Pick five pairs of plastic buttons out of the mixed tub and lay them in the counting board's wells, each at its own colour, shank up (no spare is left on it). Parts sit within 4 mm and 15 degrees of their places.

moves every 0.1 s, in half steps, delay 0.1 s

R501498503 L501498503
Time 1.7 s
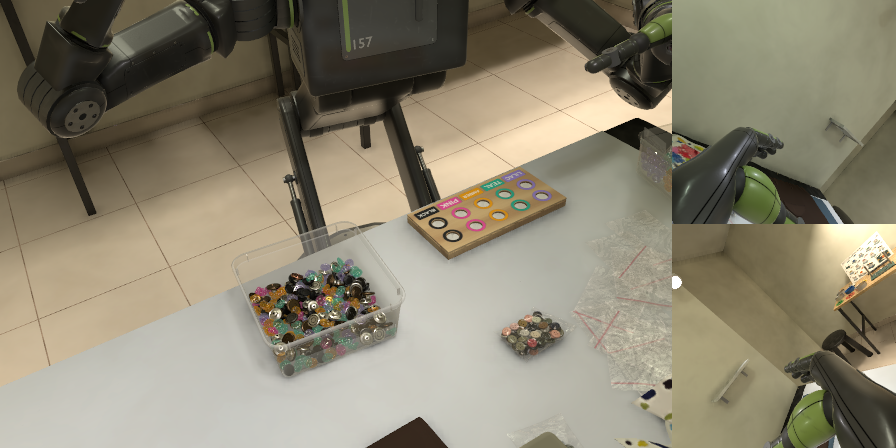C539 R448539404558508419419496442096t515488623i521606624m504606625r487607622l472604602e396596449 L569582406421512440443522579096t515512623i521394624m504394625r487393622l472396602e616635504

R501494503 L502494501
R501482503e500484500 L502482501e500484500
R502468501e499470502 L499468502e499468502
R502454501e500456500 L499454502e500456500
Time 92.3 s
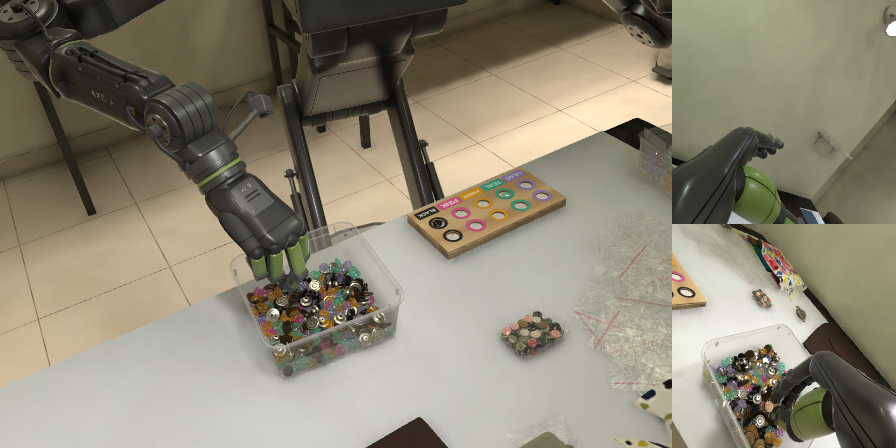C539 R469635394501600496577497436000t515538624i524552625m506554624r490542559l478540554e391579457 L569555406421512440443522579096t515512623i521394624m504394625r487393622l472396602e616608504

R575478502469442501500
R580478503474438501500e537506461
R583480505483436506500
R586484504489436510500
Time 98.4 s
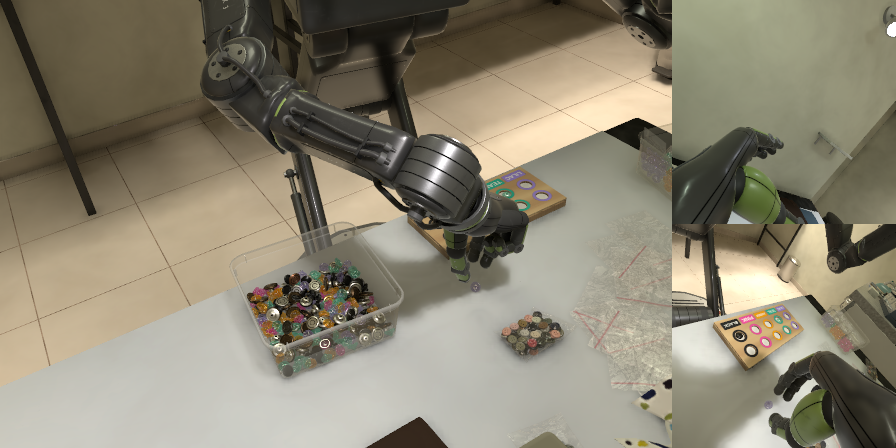C539 R527640398500600500567500574020t515529624i524564625m507565625r490541566l479539559e462588430 L570555406421512440443522579096t515512623i521394624m504394625r487393622l472396602e616608504

R499496502e521528515
Re526526515
Re529524515
R500498500e530520516
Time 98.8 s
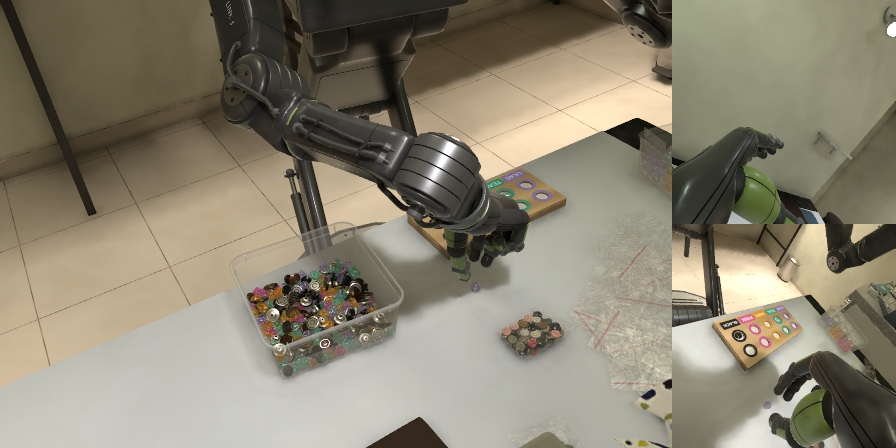C539 R527640398500600500567500574020t515529624i524564625m507565625r490541566l479539559e466595433 L570555406421512440443522579096t515512623i521394624m504394625r487393622l472396602e616608504

Re530516516
Re530514516
R497496501e532512517
Re534510518
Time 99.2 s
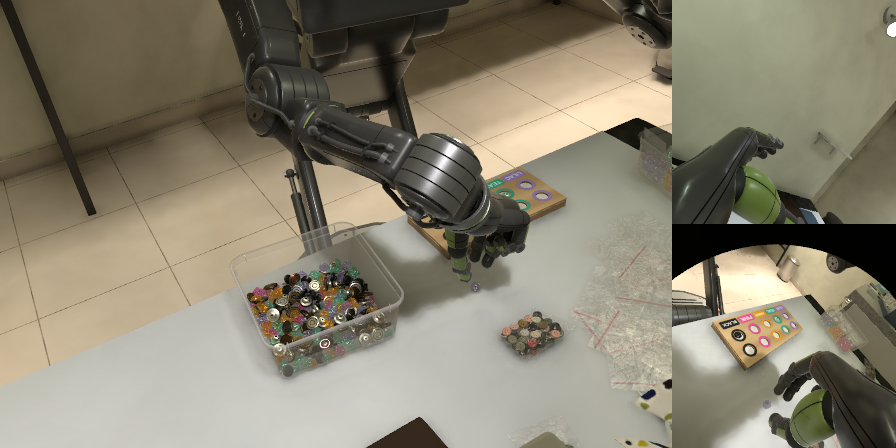C539 R527640398500600500567500574020t515529624i524564625m507565625r490541566l479539559e472599437 L570555406421512440443522579096t515512623i521394624m504394625r487393622l472396602e616608504

R499496502e535506516
Re533502515
R500496500e529498515
Re518498508
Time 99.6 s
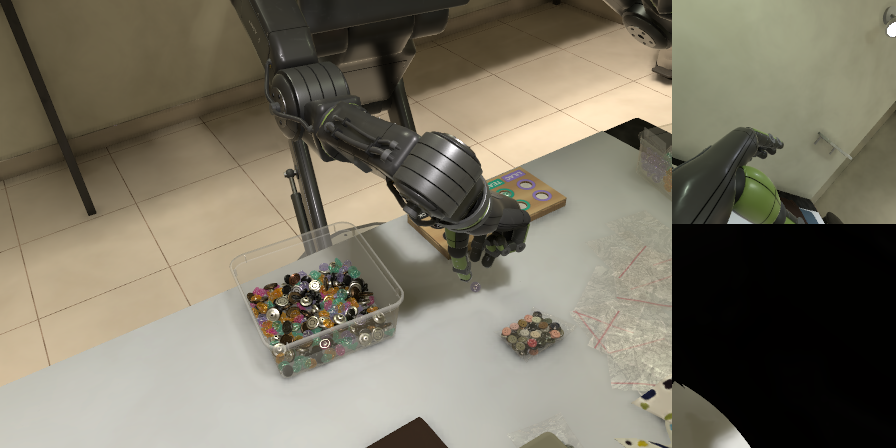C539 R527640398500600501567500574020t515529624i524564625m507565625r490541566l479539559e480601441 L570555406421512440443522579096t515512623i521394624m504394625r487393622l472396602e616608504

hold
hold
R497496501498500499500
hold
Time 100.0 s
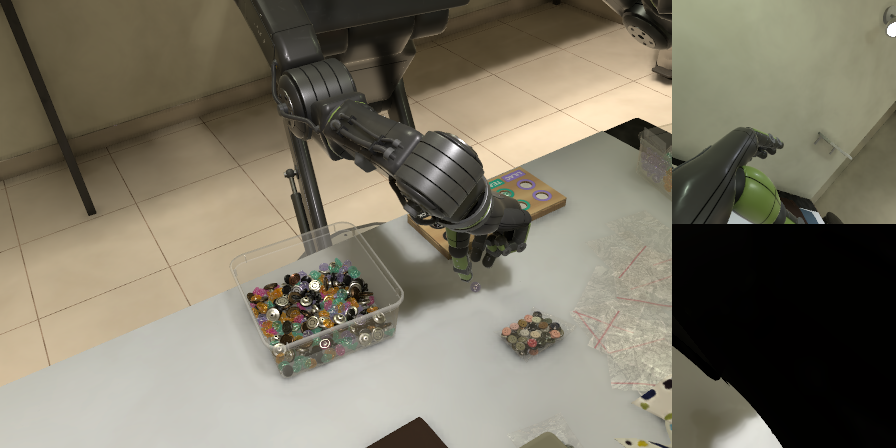C539 R527640398500600500567500574020t515529624i524564625m507565625r490541566l479539559e482601442 L570555406421512440443522579096t515512623i521394624m504394625r487393622l472396602e616608504

Rt501499501i500502501
Rt500492502i499510503m499493495
Rt500479503i497524503m498482481
Rt500468500i494532499m499481465
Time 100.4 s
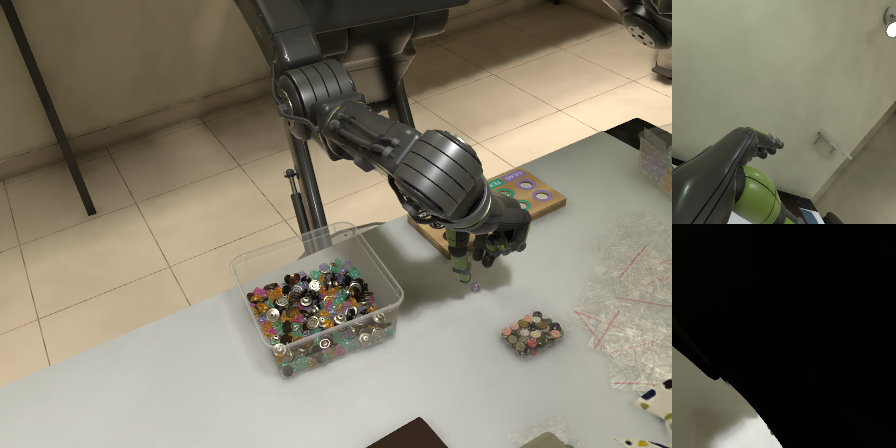C539 R527640398500600500567500574027t515524626i523572628m506560622r490541566l479539559e482601442 L570555406421512440443522579096t515512623i521394624m504394625r487393622l472396602e616608504

Rt500468497i495529496m501490461
Ri494517496m501497472
hold
Rm500499495
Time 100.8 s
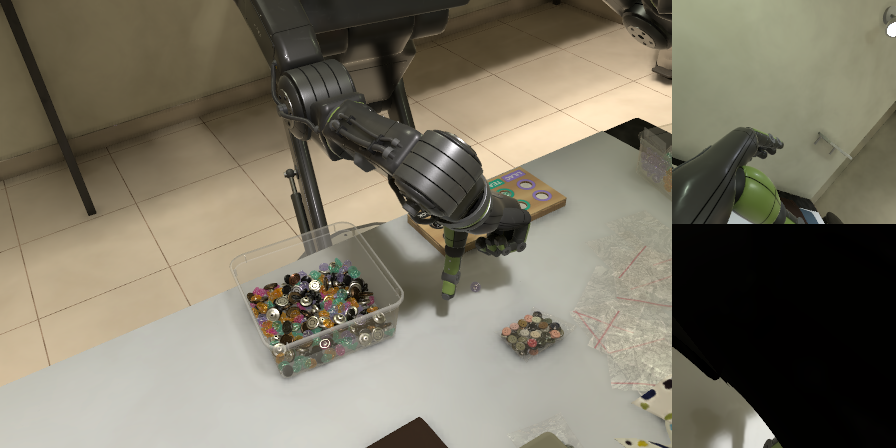C539 R527640398500600500567500574070t515490624i516605624m506544578r490541566l479539559e482601442 L570555406421512440443522579096t515512623i521394624m504394625r487393622l472396602e616608504

hold
hold
hold
R498498503497506501500t500506502i500494502
R498498503493512500500t500516501i500481497
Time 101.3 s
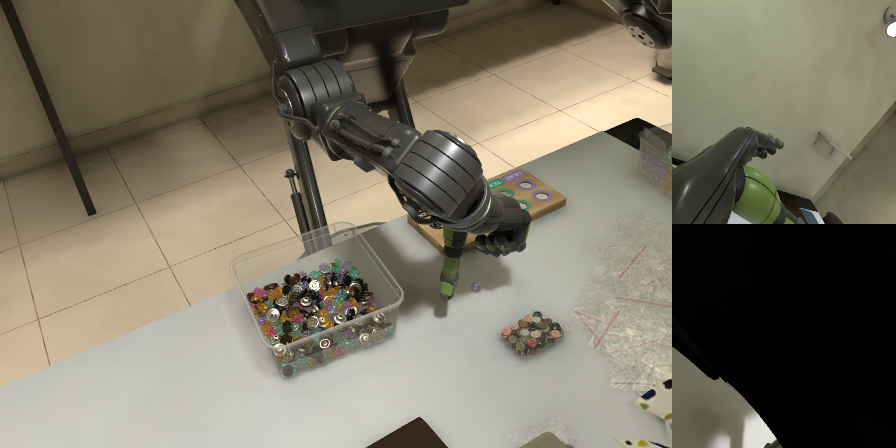C539 R527640398500600500567500574071t515488623i515606623m506544575r490541566l479539559e482601442 L570555406421512440443522579096t515512623i521394624m504394625r487393622l472396602e616608504

R498498503488522500500i500483497e477534515
R500498504484530500500t500510498i500487490e463542515
R500500504482534499500t500507493i501488485e458544517
R500500504482536499500t501510486i501489488e457540519
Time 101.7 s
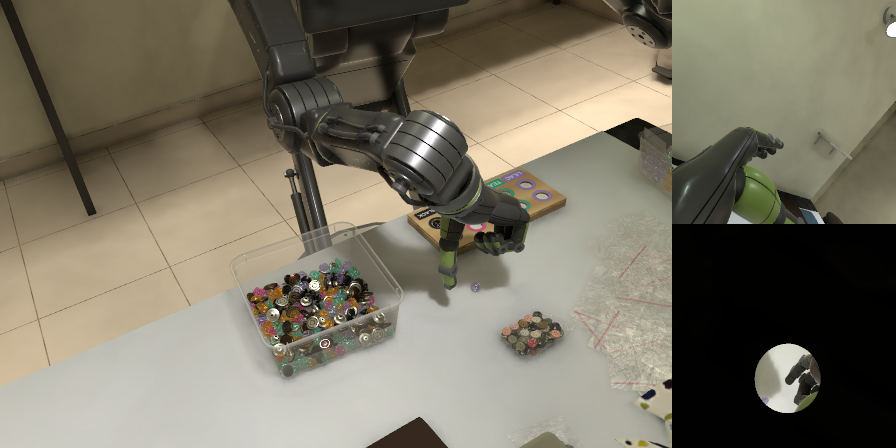C539 R527640398498600492578507563045t515504624i515585620m506544575r490541566l479539559e477609445 L570555406421512440443522579096t515512623i521394624m504394625r487393622l472396602e616608504

R500498504479538499500t501510485i502490494e455534518
R502498504479538499500t501510489i501491499e454530515
R501500505480538498500t501510495i501495500e454524510
R500500504482538499500t501510498i500496500e454518508
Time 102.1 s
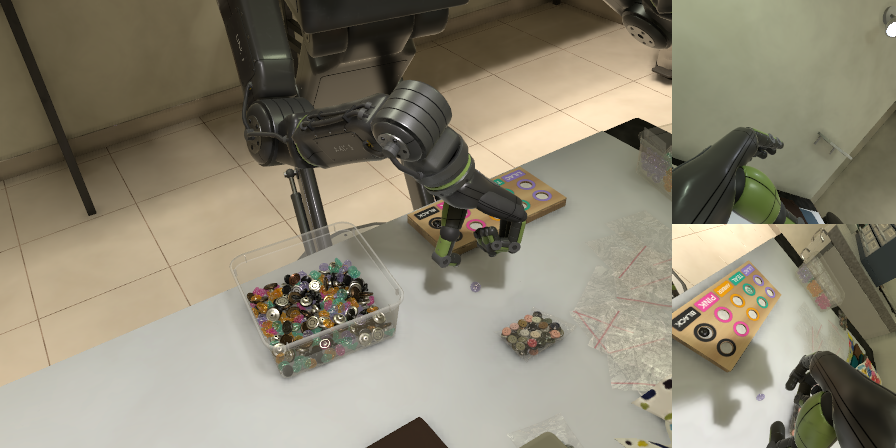C539 R527639397493597476593515533023t516518607i517569608m506544575r490541566l479539559e468616449 L570555406421512440443522579096t515512623i521394624m504394625r487393622l472396602e616608504

R498500503481538500500t500501499i500498499m500500499e456510504
R498502503479538499500t500505498i501491496m500500497r500500498l500500498e460506502
R501502503479538499500t500501500i500499500m501500500r500499500l500500501e463502499
R501506503479538499500t501502500i500501501m500500501l500500501e470500496
